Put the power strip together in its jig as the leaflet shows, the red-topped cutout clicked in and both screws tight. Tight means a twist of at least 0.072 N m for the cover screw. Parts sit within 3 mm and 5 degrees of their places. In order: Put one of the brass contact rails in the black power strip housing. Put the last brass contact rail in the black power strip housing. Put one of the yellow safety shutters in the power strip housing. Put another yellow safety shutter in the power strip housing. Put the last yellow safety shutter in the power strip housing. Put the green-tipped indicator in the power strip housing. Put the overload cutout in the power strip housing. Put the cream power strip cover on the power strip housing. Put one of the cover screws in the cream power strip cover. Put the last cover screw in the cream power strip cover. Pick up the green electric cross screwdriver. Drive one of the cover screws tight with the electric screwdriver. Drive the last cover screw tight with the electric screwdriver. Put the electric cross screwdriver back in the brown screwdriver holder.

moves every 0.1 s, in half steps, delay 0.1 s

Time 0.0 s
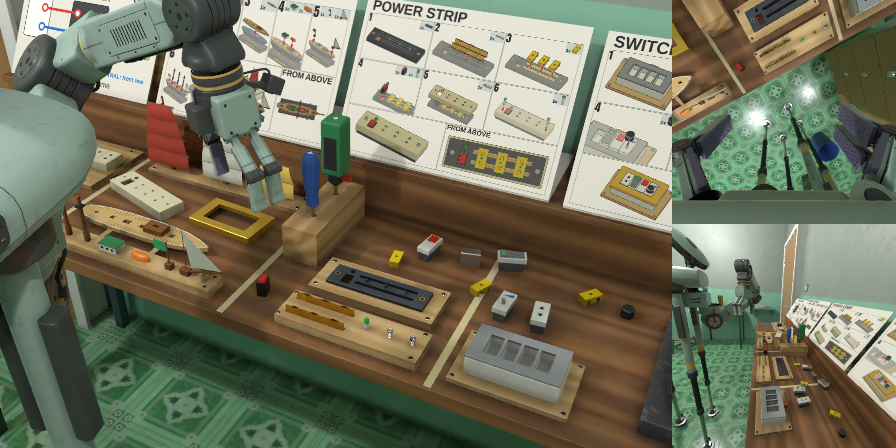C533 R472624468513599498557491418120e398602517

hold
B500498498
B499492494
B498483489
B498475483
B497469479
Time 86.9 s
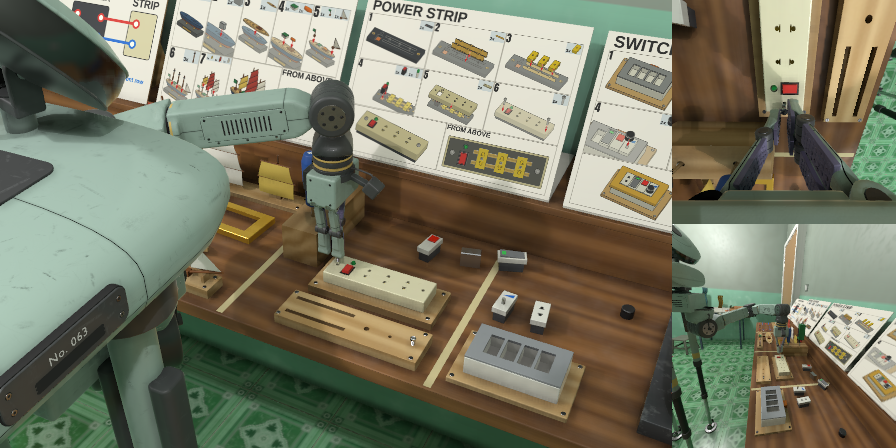C533 R501675510500600500454500411008e412626502

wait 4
R500508500
R501514499
R500512497
hold
hold
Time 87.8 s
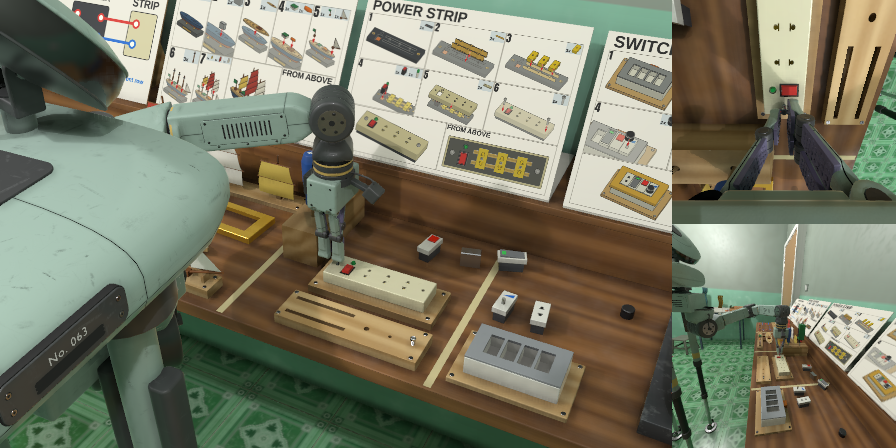C533 R501677509500600500454500411008e412627503

hold
R501506501
R501514501
R500518500
R500516500
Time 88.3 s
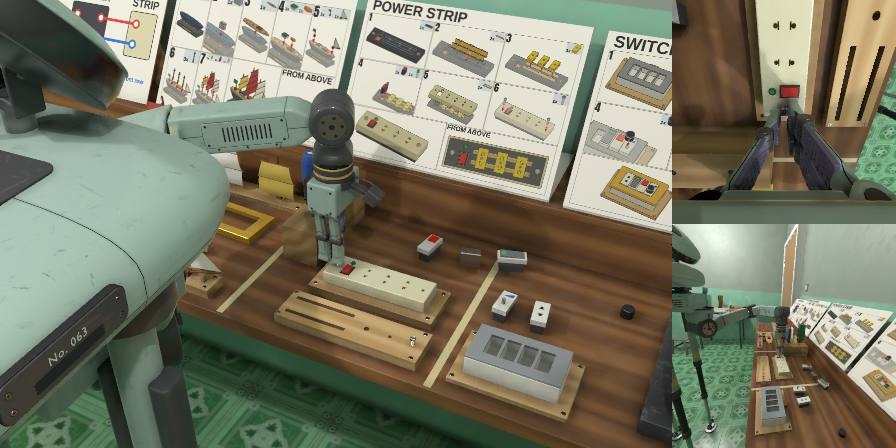C533 R501679509500600500454500411008e412628503

R499510501
hold
hold
R500500500
R500500500501500501510
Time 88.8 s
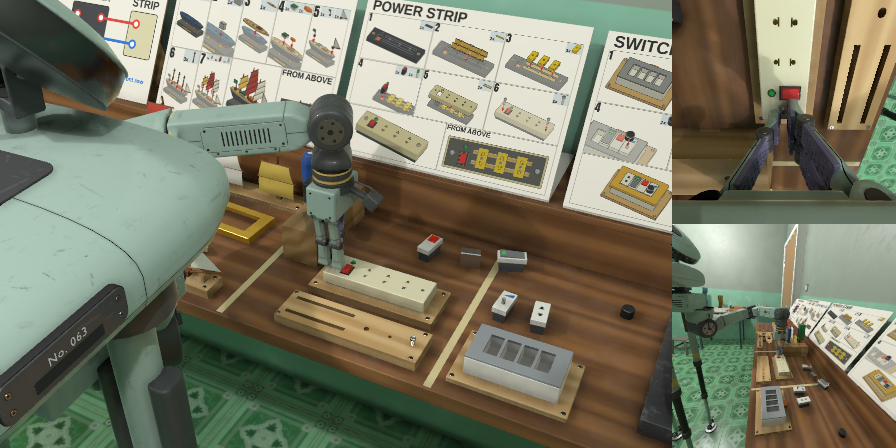C533 R501681509500600499454499411008e411629503

R500500500501500501508
hold
hold
hold
hold
R500482500
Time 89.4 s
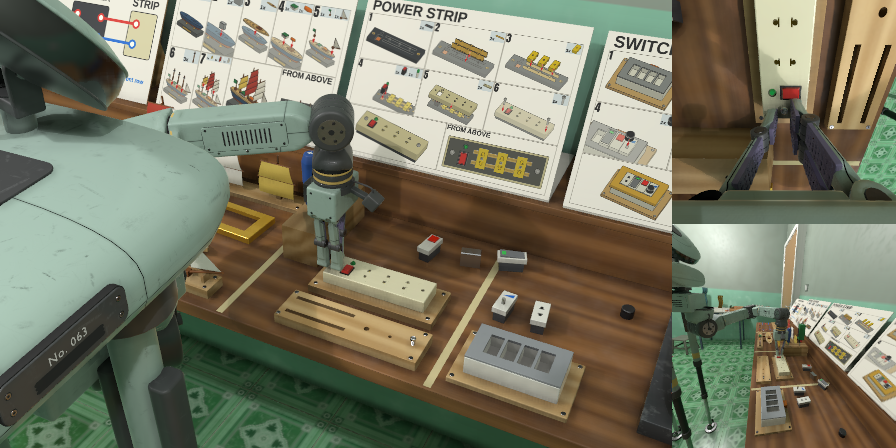C533 R501681509500600500454500411016e411629503

R503466494
R519458471
R536462445
R546474426
R552486415500500500506
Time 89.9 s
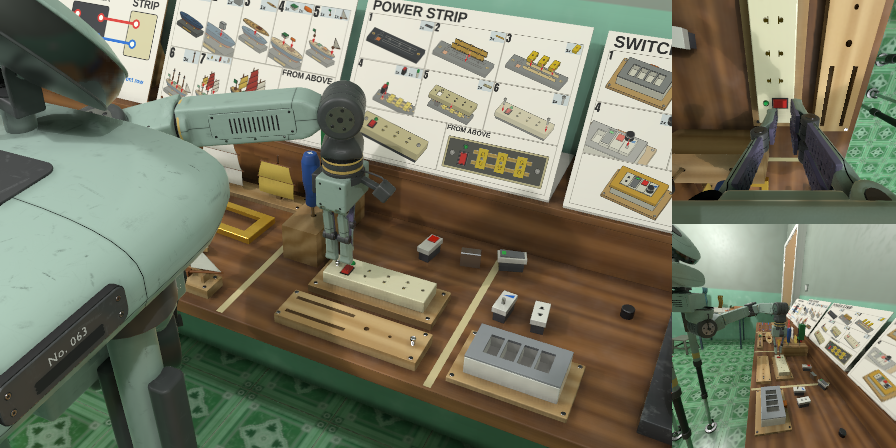C533 R506672501500600500454500411016e415624503

R557498411
R557506411
R555514413
R552520415
R548524422
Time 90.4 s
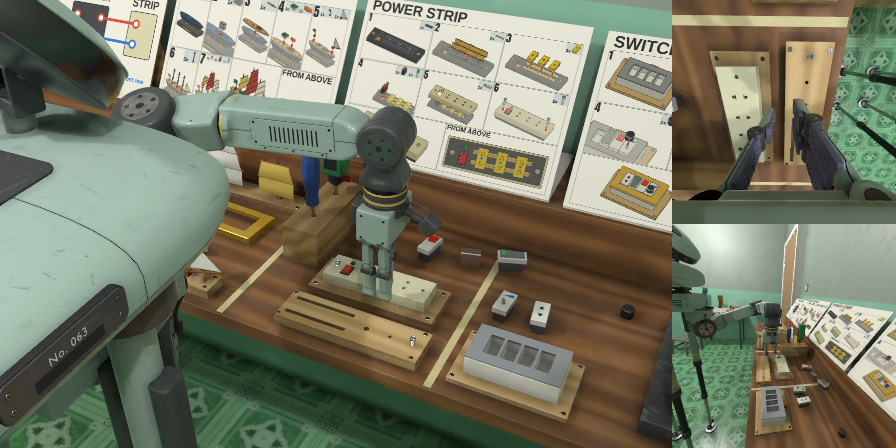C533 R521673478499600500454500411022e433619505

R539524436
R527518456
R518512472
R509506486
hold
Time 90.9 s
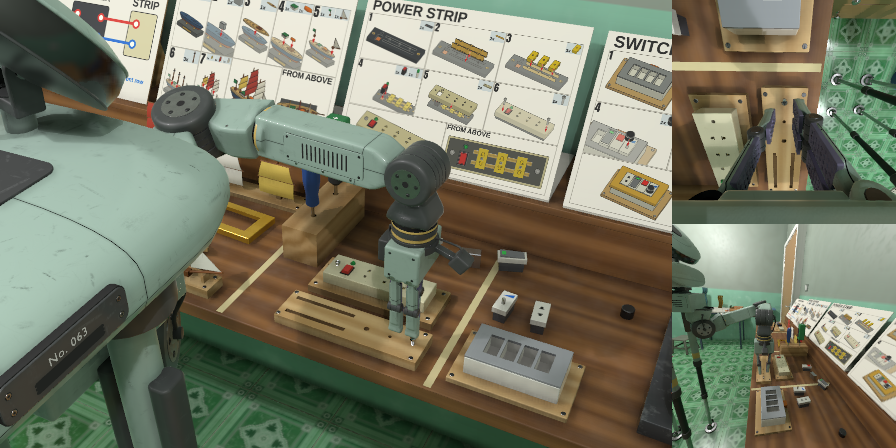C533 R529678465499600500454500411022e448618505

hold
hold
hold
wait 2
R501514501500502500500
R501528501
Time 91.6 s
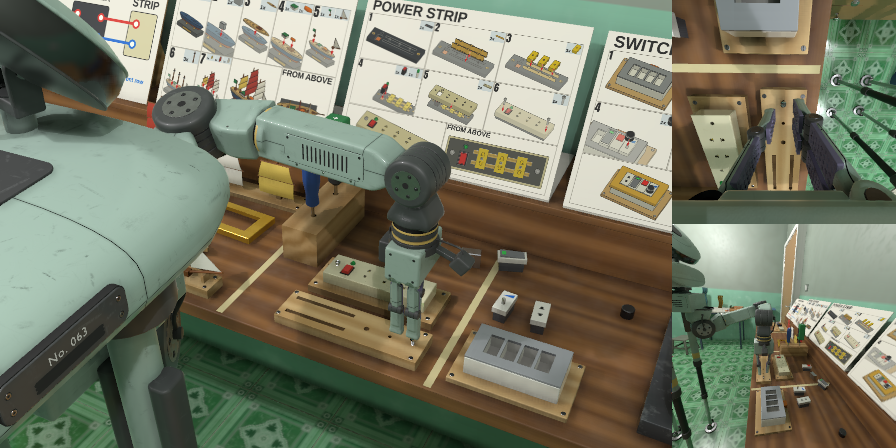C533 R529678465500600500454500411022e448618505

R500530500
R500524500
R499514499
hold
hold
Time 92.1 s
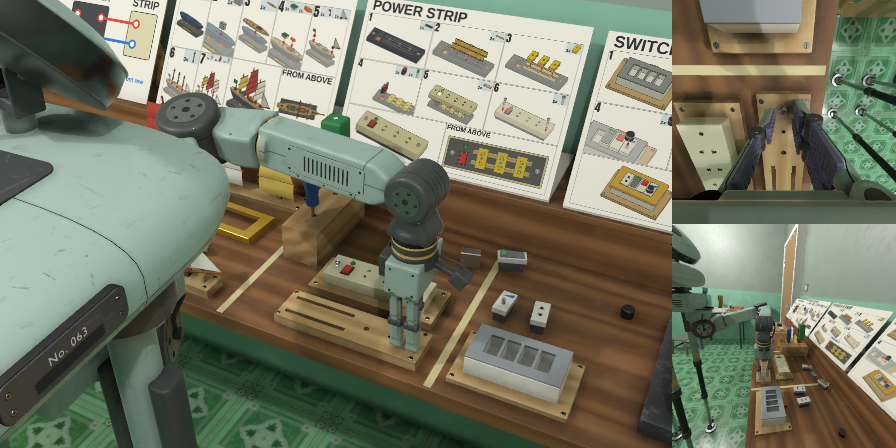C533 R529684465500600500453500412022e449621506

R500500500500500500478
hold
hold
hold
hold
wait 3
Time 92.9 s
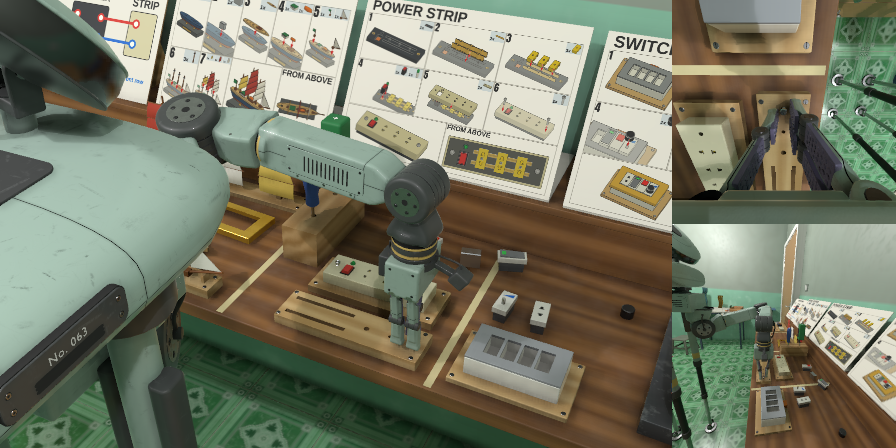C533 R529684465500600500453500412010e449621506

hold
hold
hold
hold
hold
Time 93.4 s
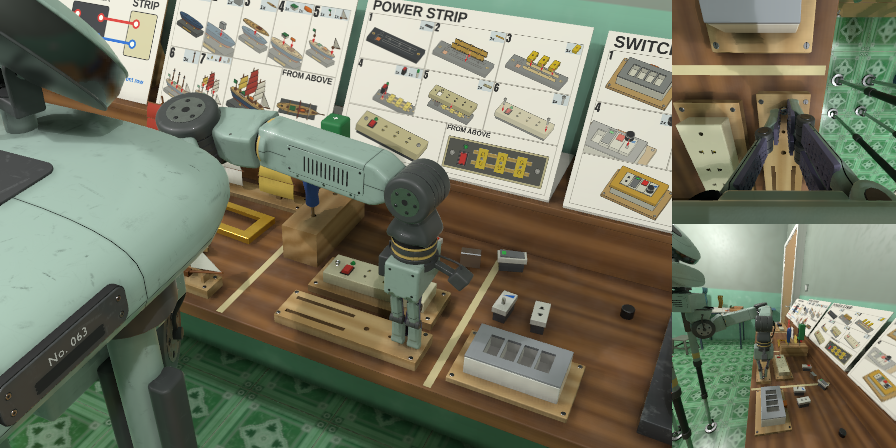C533 R529684465500600500453500412008e449621506

hold
R500484500
R500468503
R501452507
R505446517
R511454544
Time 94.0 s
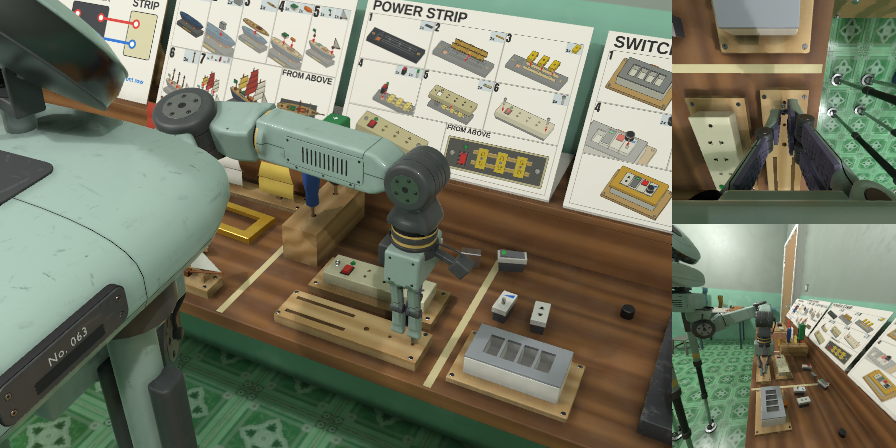C533 R529678465500600500453500412008e448619505

R518470571e491504503
R520488586
R521498587
R518508571
R512516554
